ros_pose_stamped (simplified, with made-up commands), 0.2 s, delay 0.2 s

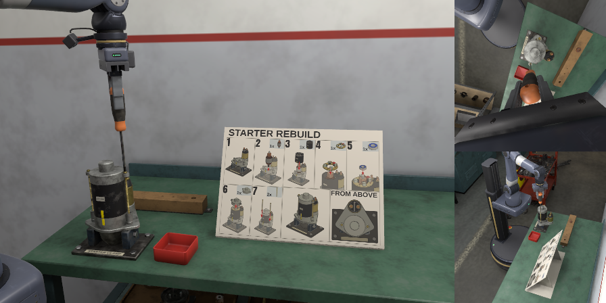R 414 -97 367, 1 1 -100, 67 74 1, 31. Camera -300 -674 495, 88 38 -27, 39 -92 -2
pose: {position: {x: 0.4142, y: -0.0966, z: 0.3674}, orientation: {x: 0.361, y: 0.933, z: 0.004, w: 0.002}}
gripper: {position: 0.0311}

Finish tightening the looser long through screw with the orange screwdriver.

pose: {position: {x: 0.4148, y: -0.0961, z: 0.3632}, orientation: {x: 0.514, y: 0.858, z: -0.001, w: 0.000}}
gripper: {position: 0.0226}
